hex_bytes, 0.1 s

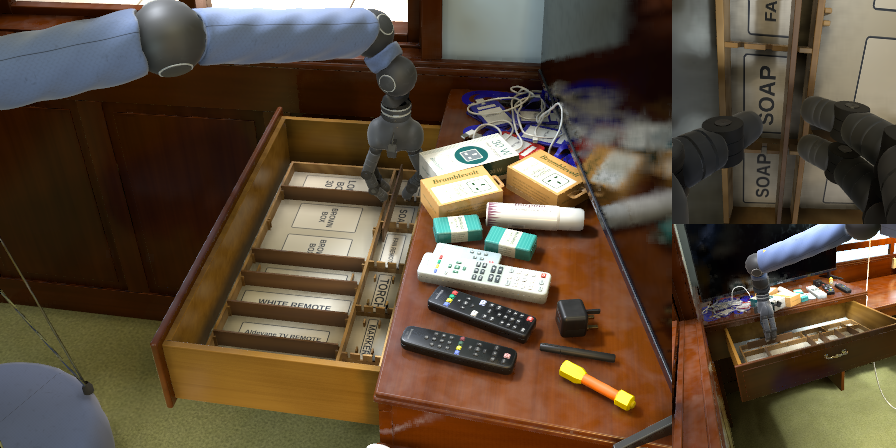R 53 1062 1500, -4 100 0, -98 -4 21, 26, tips 0 -27 177, 15 21 178, -15 21 178. Base. Camera 1823, -4 61 79, 100 7 0

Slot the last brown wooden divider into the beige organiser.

80380082F800800800D8F800800800800800800800800800800800800
